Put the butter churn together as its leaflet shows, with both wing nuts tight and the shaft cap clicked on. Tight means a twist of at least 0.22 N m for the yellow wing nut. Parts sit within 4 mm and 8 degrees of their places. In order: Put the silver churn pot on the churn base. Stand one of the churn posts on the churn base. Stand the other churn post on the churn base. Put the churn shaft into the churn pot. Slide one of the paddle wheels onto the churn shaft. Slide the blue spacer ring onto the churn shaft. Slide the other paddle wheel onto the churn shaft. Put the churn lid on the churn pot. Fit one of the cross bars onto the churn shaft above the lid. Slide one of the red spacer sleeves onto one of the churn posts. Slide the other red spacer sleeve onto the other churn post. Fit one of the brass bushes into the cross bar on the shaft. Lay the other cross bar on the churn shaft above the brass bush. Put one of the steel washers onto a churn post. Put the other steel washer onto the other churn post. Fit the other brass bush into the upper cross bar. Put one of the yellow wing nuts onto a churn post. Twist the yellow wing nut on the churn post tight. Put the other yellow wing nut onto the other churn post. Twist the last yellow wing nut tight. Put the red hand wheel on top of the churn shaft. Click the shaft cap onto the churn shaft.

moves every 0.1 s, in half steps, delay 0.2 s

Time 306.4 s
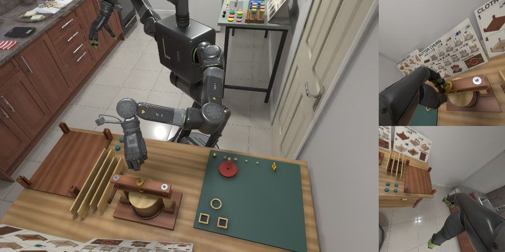C548 R382650543500600500426500433096t515488623i521606624m504606625r487607622l472604602e410617636 L433686372501600500489500599011t515467624i524441625m506442625r490457556l478458551e506658406

L438524488498512501500
L465530493498506501500
L490524497
L500510497
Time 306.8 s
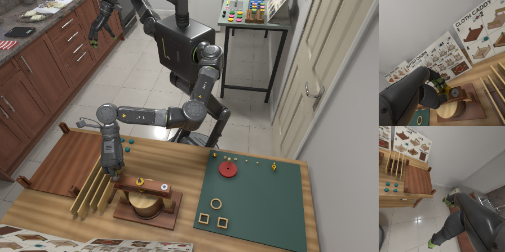C548 R382650543500600500426500433096t515488623i521606624m504606625r487607622l472604602e409617636 L420689370501600500497500600011t515467624i524441625m506442625r490457556l478458551e495658409

hold
hold
Lt501483494m500507497
hold
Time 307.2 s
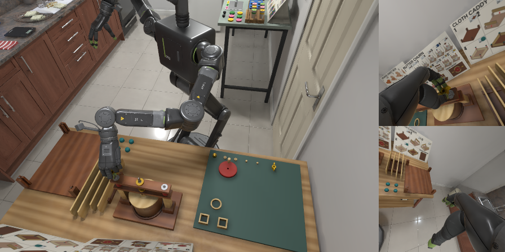C548 R382650543500600500426500433096t515488623i521606624m504606625r487607622l472604602e409617636 L419692369501600500498500600011t515467624i524441625m506442625r490457556l478458551e495659409

L503500500
L504502499
hold
L504500499
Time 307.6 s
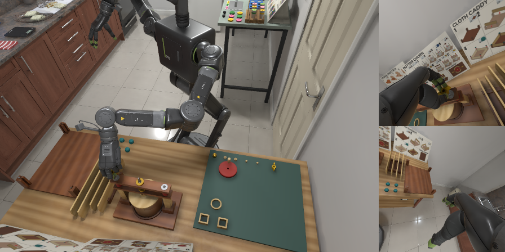C548 R382650543500600500426500433096t515488623i521606624m504606625r487607622l472604602e409617636 L419692369500600500498500600011t515467624i524440625m506442625r490457556l478458551e495659409

L503498500
hold
hold
L501500502498502501500
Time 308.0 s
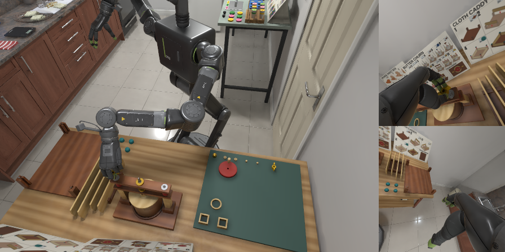C548 R382650543500600500426500433096t515488623i521606624m504606625r487607622l472604602e409617636 L419692369500600500498500600011t515467624i524440625m506442625r490457556l478458551e495659409

L501504502497502500500
L501510502496500498500
L501510502496500498500
L501510502
L500510500497500500500t502483494i498510496
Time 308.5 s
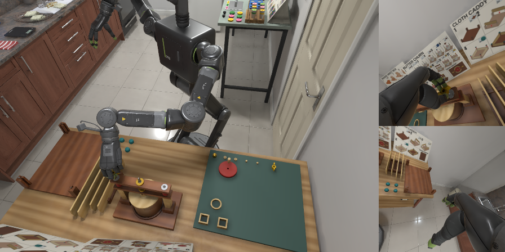C548 R382650543500600500426500433096t515488623i521606624m504606625r487607622l472604602e409617636 L419694370501600497498503600011t515467624i524440625m506442625r490457556l478458551e496660409

L502510499
L502512499
L503512500
L503512500
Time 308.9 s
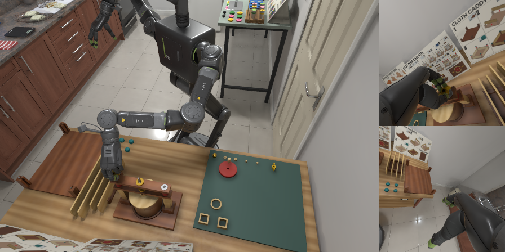C548 R382650543500600500426500433096t515488623i521606624m504606625r487607622l472604602e409617636 L419695370502600496498504600011t515467624i524440625m506442625r490457556l478458551e496661409

L502508499
hold
L500500500
hold
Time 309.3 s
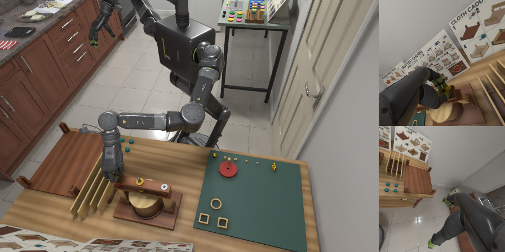C548 R382650543500600500426500433096t515488623i521606624m504606625r487607622l472604602e409617636 L419698369502600496498504600011t515467624i524440625m506442625r490457556l478458551e496662409

hold
L503500500500542500500
L503500500500586500500e580500478
L504500499501610502500
L504500499501614502500
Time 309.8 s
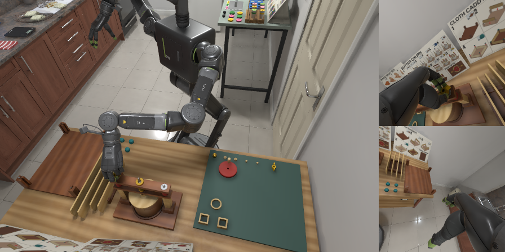C548 R381650543500600500426500433096t515488623i521606624m504606625r487607622l472604602e409617636 L419698370501600496515504599011t517467624i524440625m506442625r490457556l478458551e503662408

L504500499501610502500
L502500499501604502500t498484495i497511496m500505498e543488494
L500500500501598502500
L499498498500596503500
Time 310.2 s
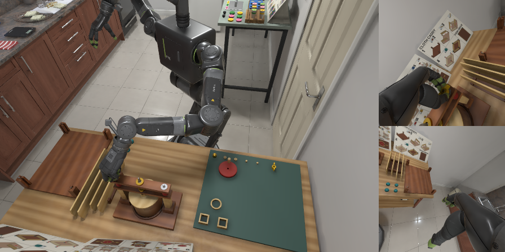C548 R382650543500600500426500433096t515488623i521606624m504606625r487607622l472604602e410617636 L419698370499600497583503556010t517466624i524440625m506442625r490457556l478458551e515662405

L500500497500596503500
L500500497501598502500
L500500500500594500500
L498498501498564501500
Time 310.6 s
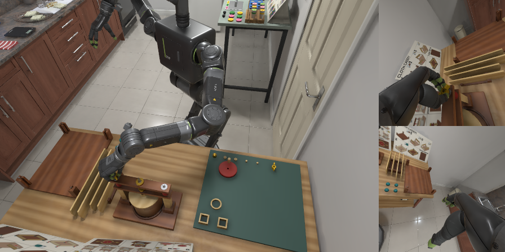C548 R382650543500600500426500433096t515488623i521606624m504606625r487607622l472604602e409617636 L419698369497600499600503504010t517466624i523440625m506442625r490457556l478458551e510661406

L500498500498530501500
L503498500t497487496i499510497m501504499
Lt496490497i499509497m501503499
hold
